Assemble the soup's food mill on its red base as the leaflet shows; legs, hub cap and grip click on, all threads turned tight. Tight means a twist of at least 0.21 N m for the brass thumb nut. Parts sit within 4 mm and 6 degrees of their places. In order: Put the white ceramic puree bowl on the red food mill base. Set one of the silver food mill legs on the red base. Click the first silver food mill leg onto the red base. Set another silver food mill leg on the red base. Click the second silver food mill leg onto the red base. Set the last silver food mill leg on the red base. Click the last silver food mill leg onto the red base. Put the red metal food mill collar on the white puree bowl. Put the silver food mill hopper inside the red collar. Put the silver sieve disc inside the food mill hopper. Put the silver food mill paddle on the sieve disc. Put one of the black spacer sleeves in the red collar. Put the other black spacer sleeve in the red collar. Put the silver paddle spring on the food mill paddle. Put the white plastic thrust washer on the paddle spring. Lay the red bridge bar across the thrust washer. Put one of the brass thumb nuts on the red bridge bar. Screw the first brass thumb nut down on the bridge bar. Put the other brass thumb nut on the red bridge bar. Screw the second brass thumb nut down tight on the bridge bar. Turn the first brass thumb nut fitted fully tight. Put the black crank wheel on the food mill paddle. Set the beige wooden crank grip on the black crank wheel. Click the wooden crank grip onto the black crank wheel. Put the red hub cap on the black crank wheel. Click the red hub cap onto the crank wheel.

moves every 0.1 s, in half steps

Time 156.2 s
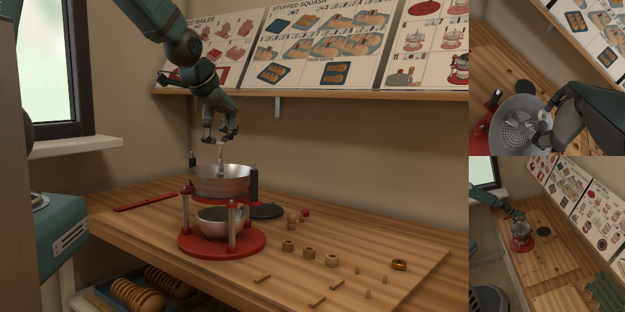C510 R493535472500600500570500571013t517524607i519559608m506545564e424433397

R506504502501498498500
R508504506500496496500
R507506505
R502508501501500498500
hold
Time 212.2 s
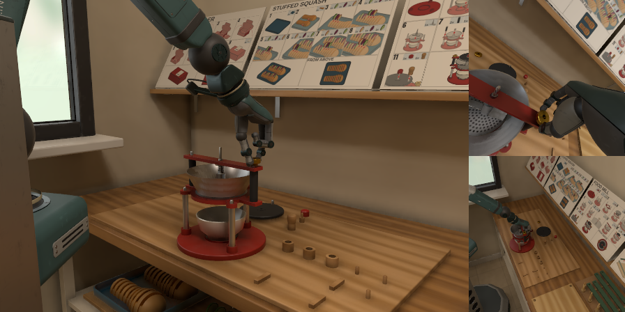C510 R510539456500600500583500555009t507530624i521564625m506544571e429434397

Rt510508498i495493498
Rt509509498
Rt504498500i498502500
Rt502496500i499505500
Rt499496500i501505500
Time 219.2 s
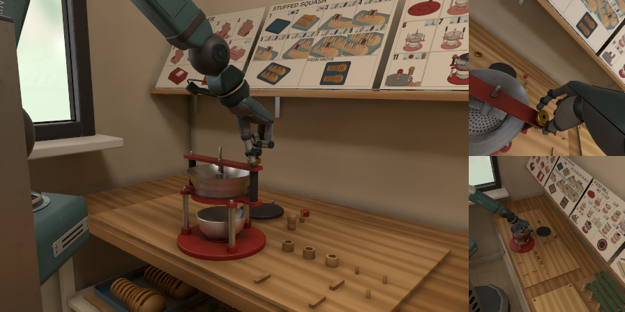C510 R510539456500600500583500555005t498533625i531561625m506544571e429434397

Rt509506500i495493499
Rt508505500
Rt509504500i496495498
Rt510504499i495495498
Rt511505498i494496497
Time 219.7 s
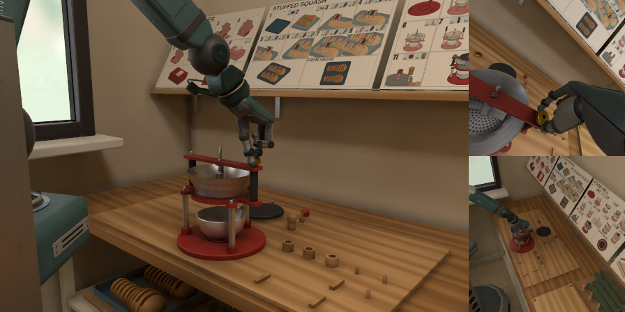C510 R510539456500600500583500555004t502533625i528560626m506544571e429434397

Rt512505498i493495497
Rt512507498i493494498
Rt511508498i493493498
Rt510509498
Rt505500500i497501500
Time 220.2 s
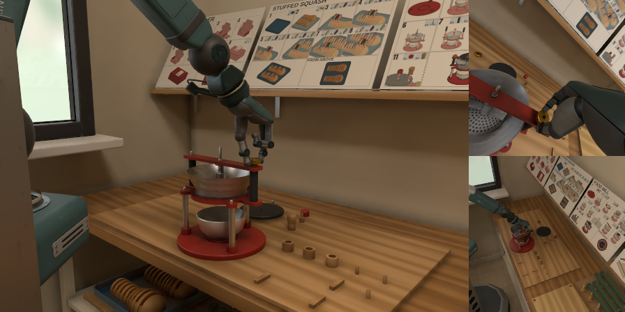C510 R510539456500600500583500555012t512528625i516565626m506544571e429434397

Rt503498500i499503500
Rt502496500i500505500
Rt498497499i503503499
Rt491500500i508500500
Rt485505500i513496500
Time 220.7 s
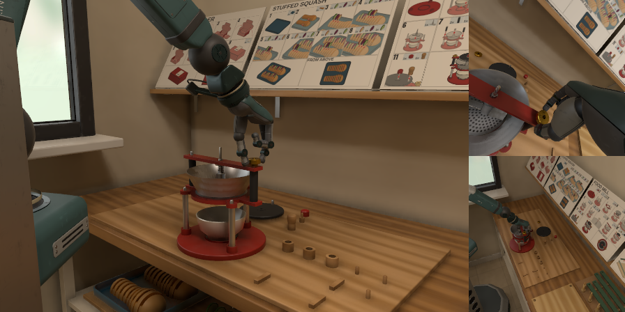C510 R510539456500600500583500555018t511524625i519570625m506544571e429434397

Rt486508500i514493500
Rt492509499i508492499
Rt500509499i500491499
Rt506510499i495490498
Rt508509499i494491498
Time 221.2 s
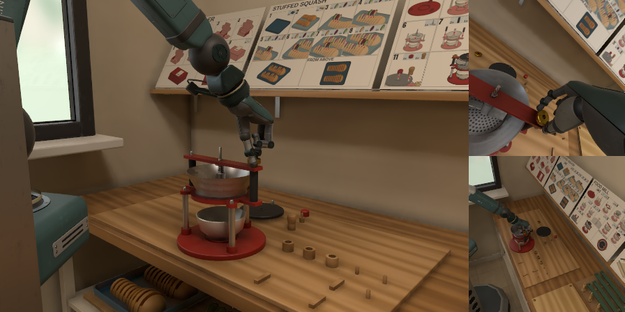C510 R510539456500600500583500555002t499535624i530559625m506544571e429434397

Rt508505500i496494499
Rt509504500i496495498
Rt509504500i495495498
Rt510505499i494496498
Rt511505499i494495498
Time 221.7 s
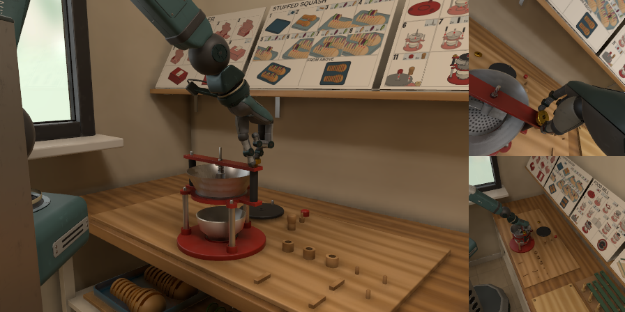C510 R510539456500600500583500555005t503532625i525562626m506544571e429434397

Rt511506498i493495498
Rt512507498i494494498
Ri494493497
Rt508509498
Rt503498500i498503500
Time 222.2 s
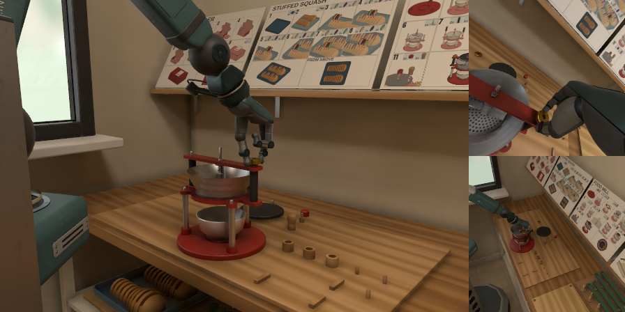C510 R510539456500600500583500555011t512529625i516565625m506544571e429434397

Rt502495499i500505500
R500500500t500496499i502505500
Rt494498500i506502500
Rt488502500i512498500
Rt485507500i514493500
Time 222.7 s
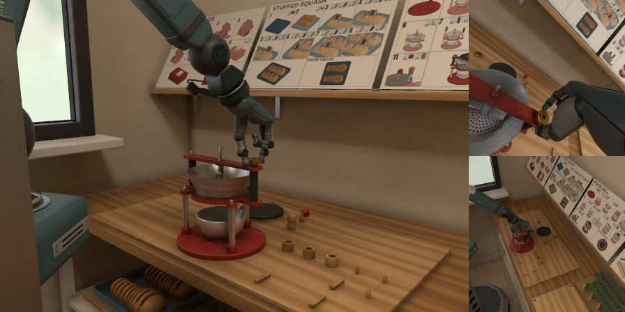C510 R510539456500600500583500555018t511524625i519570625m506544571e429434397

Rt489509500i511492500
Rt496509500i503492500
Rt504510500i497491499
Rt508510499i494490498
Rt508506500i495493498
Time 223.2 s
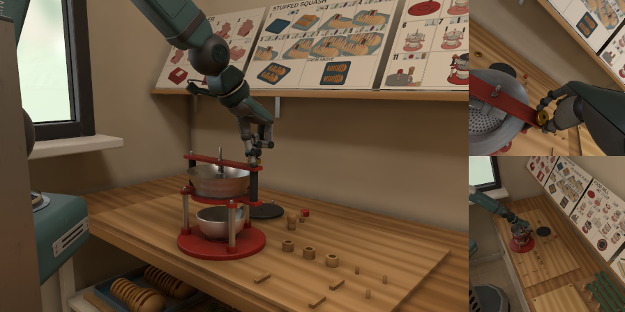C510 R510539456500600500583500555002t500535625i530559626m506544571e429434397

Rt508505500i495494498
Rt509505499i495495497
Rt510505499i495495498
Rt511505498i494495497
Rt511506498i493495498
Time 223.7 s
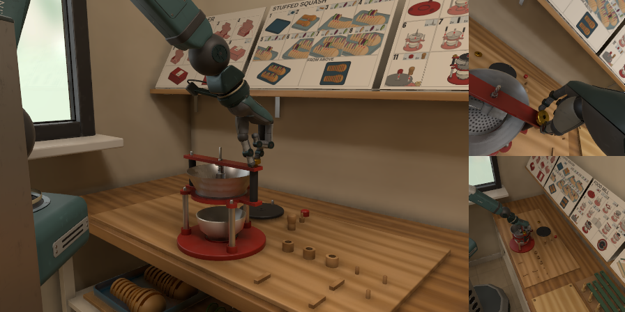C510 R510539456500600500583500555007t504531625i525563626m506544571e430434397

Rt512507498i493494498
Rt511508498i494493498
Rt510509498
Rt504500499i497501499
Rt502497500i499504500
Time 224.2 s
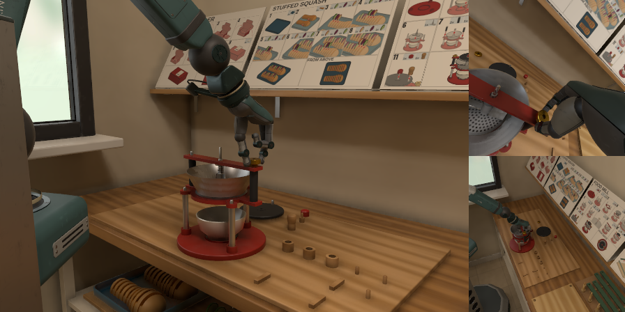C510 R510539456500600500583500555012t514528625i516566626m506544571e430434397

Rt501496500i500505500
Rt497497500i504503500
Rt490501500i510499500
Rt485505500i514495500
Rt486508500i513492500
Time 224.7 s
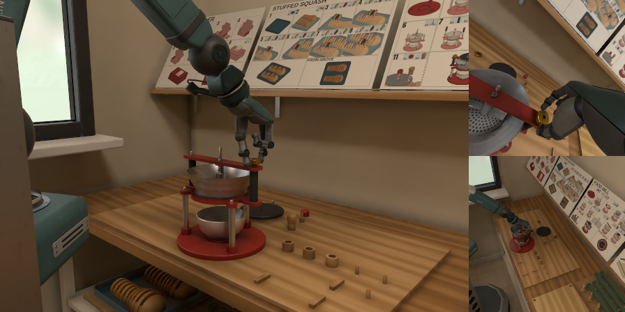C510 R510539456500600500583500555015t505526625i525568626m506544571e429434397

Rt493508499i506492499
Rt501510499i499491498
Rt507510499i495490498
Rt509507500i495493499
Rt508505500
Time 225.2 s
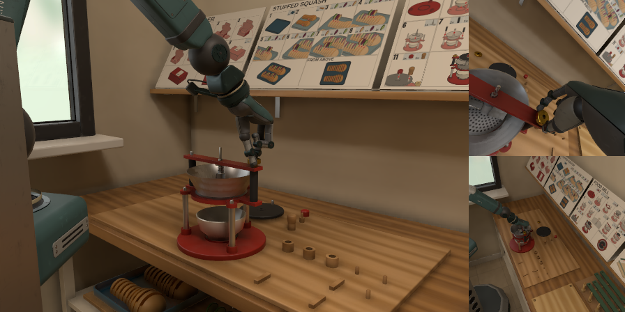C510 R510539456500600500583500555001t501535624i529559625m506544571e429434397

Rt508504500i495495498
Rt509504499i495495498
Rt510504499i494496498
Rt511505498i493495497
Rt511506498i493495497
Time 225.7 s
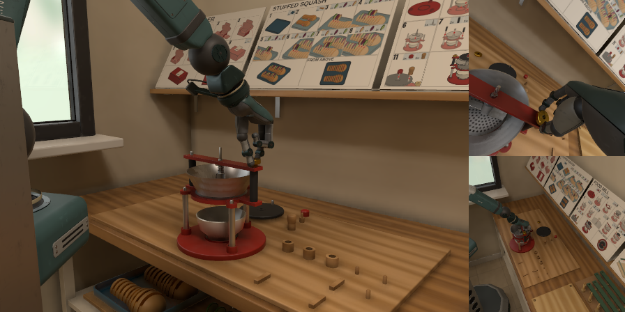C510 R510539456500600500583500555008t505531625i523563626m506544571e429434397

Rt511507498i494494498
Rt510509498i495493498
Rt505500500i496501500
Rt503498500i498503500
Rt502496500i500505500
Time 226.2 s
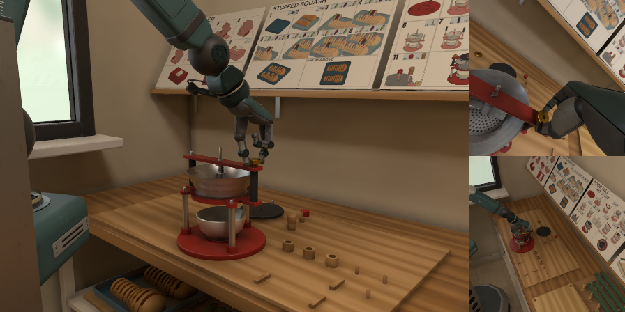C510 R510539456500600500583500555013t513527625i515567626m506544571e429434397

Rt499497500i502504500
Rt493499500i508501500
Rt487503500i513496500
Rt485507500i514493500
Rt490508500i509492500
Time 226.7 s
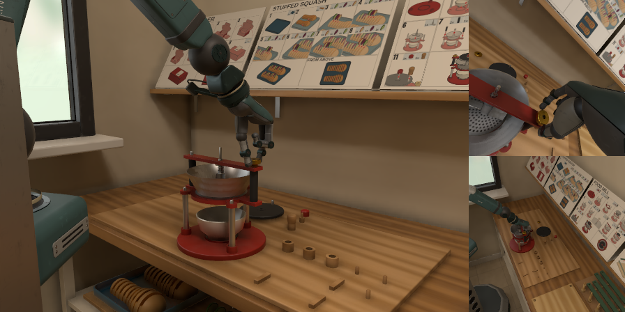C510 R510539456500600500583500555013t502527625i528567626m506544571e429434397

Rt498509499i502492499
Rt506511499i496490498
Rt508510499i494490498
Rt508506500i495494499
R500500500t508505500
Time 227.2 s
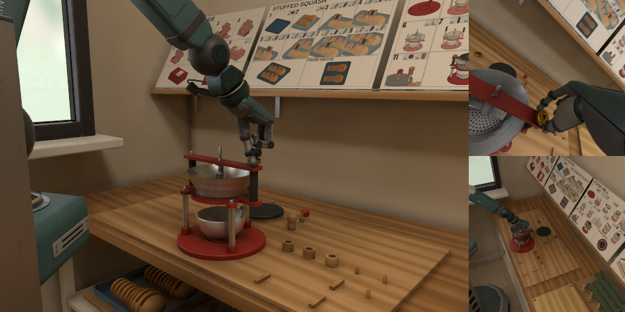C510 R510539456500600500583500555002t500535625i529560626m506544571e429434397

Rt510504499i495495497
Rt510505499i494495497
Rt511505498i493495497
Rt511506498i493494498
Rt511507498i493493498
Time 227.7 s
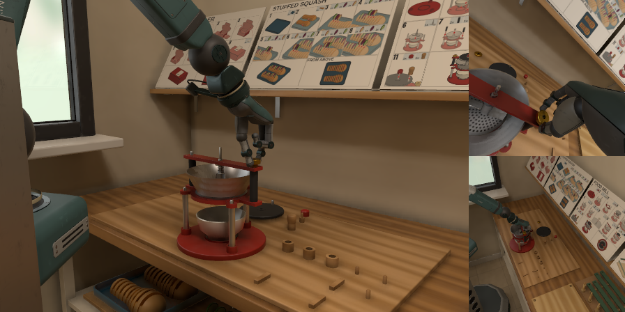C510 R510539456500600500583500555008t506531625i523564625m506544571e430434397

Rt510508498i495493498
Ri497492498
Rt503499500i498502500
Rt502496500i499505500
Rt501496500
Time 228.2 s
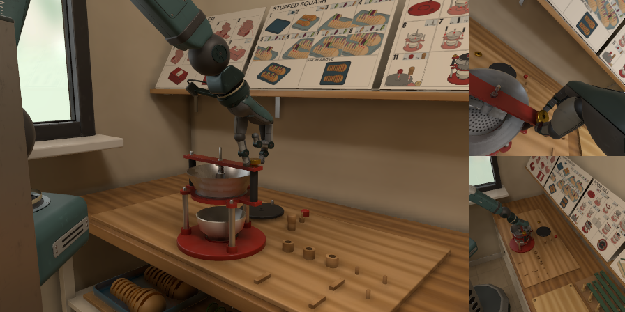C510 R510539456500600500583500555014t514527625i515568626m506544571e430434397

R500500500t496497500i505503500
Rt489501500i511498500
Rt485506500i515494500
Rt487508499i512492499
Rt495509499i505492499
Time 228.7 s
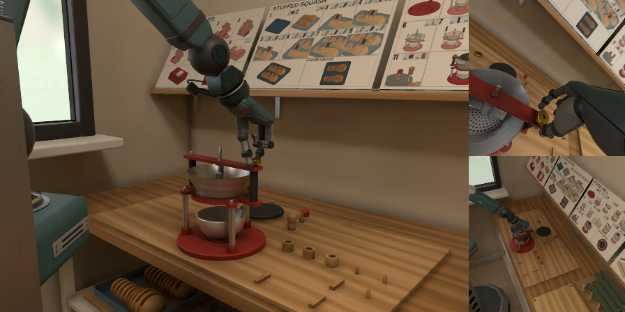C510 R510539456500600500583500555011t500529625i530565626m506544571e430434397

Rt503510499i498491498
Rt507510499i494490498
Rt508506500
Ri495495499
Rt508504500
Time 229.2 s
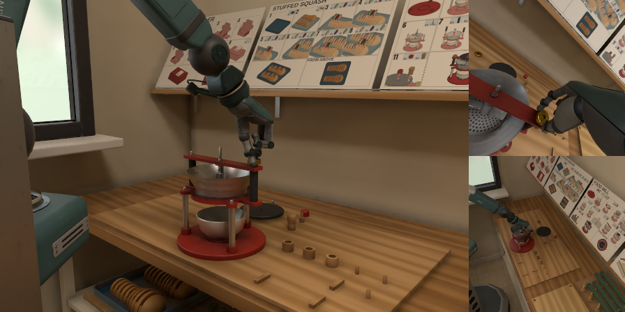C510 R510539456500600500583500555002t501535624i529559625m506544571e429434397

Rt509504499i494495498
Rt511505499i494495498
Rt511505498i493495497
Rt511507498i493494497
Rt511508498i494493498
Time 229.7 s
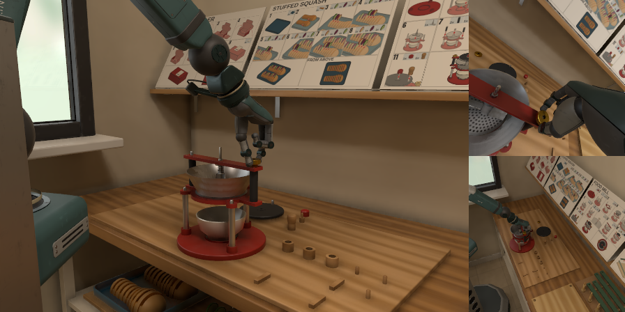C510 R510539456500600500583500555010t508529625i520564626m506544571e430434397

Rt510509498i496492498
Rt505500500i497501500
Rt503497500i499503500
Rt501496499i499505499
Rt498497499i503503499
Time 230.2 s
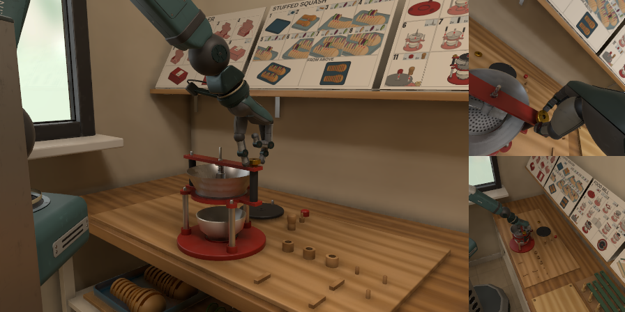C510 R510539456500600500583500555015t515526625i515568626m506544571e429434397

Rt491500500i509500500
Rt486504500i514496500
Rt485508500i513493500
Rt491508500i507492500
Rt500509500i501492500
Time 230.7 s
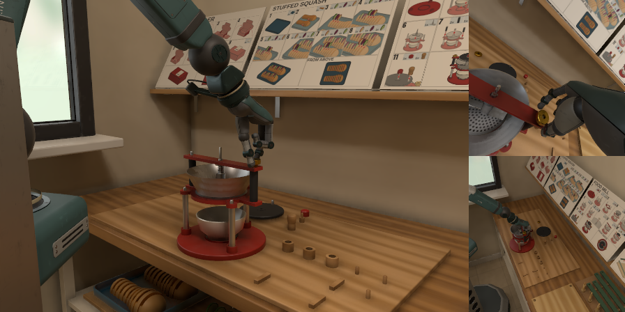C510 R510539456500600500583500555009t498530625i531564625m506544571e430434397

Rt507510499i496490498
Rt508510499i494490498
Rt508505499i495494498
Rt508504500i495495498
R500500500t510504500i495495498
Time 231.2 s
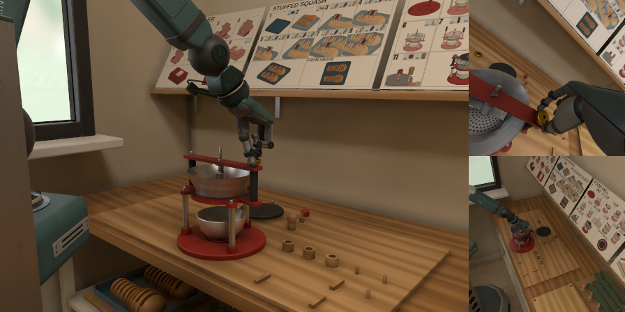C510 R510539456500600500583500555003t501534624i528560626m506544571e430434397

Rt510505499i494495498
Rt511505498i493495497
Rt511506498i493494498
Rt511507498i494493498
Rt510509498i496492498
